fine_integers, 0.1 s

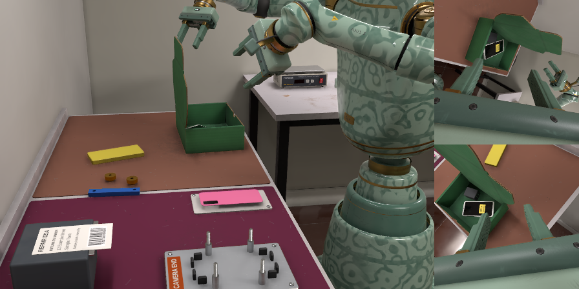R 591 -226 235, 50 49 -72, 70 -72 -1, 54. L 543 200 246, 34 -73 -60, 14 -59 80, 72. Base. Camera 876 1268 487, -23 -91 -36, -97 25 0
59059,-22628,23530,-24774,-10001,-9979,5362,54275,19955,24568,21982,3479,3077,7171,0,0,0

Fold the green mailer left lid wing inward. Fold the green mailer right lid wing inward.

59057,-22605,23546,-24769,-10003,-9984,5362,55154,18970,24401,23162,234,4917,6671,-2,5,3
